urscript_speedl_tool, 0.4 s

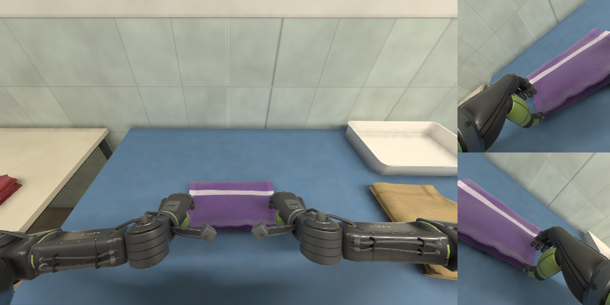R 136 501 277, -5 98 19, 0 -19 98, 44, tips 15 17 124, 21 77 125, 4 76 126, -12 76 122, -27 79 109. L -116 500 273, 5 98 19, 1 19 -98, 44, tips 15 -17 124, 21 -77 125, 4 -76 125, -12 -76 122, -27 -79 109. Base. Head 0 42. Camera 1329, 0 67 74, 100 0 0

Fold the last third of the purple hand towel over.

speedl(in_tool([-0.046, -0.002, -0.017, 0.17, 0.01, 0.01]), a=5) # right
rq_move(138) # right
set_thumb([0.000, 0.000, 0.000]) # right
set_index([0.000, 0.000, 0.000]) # right
set_middle([0.000, 0.000, 0.000]) # right
set_ring([0.000, 0.000, 0.000]) # right
set_little([0.000, 0.000, 0.000]) # right
speedl(in_tool([-0.050, -0.003, -0.018, -0.17, 0.02, -0.01]), a=5) # left
rq_move(137) # left
set_thumb([0.000, 0.000, 0.000]) # left
set_index([0.000, 0.000, 0.000]) # left
set_middle([0.000, 0.000, 0.000]) # left
set_ring([0.000, 0.000, 0.000]) # left
set_little([0.000, 0.000, 0.000]) # left
set_base([0.000, 0.000, 0.000])
set_head([0.00, 0.00])
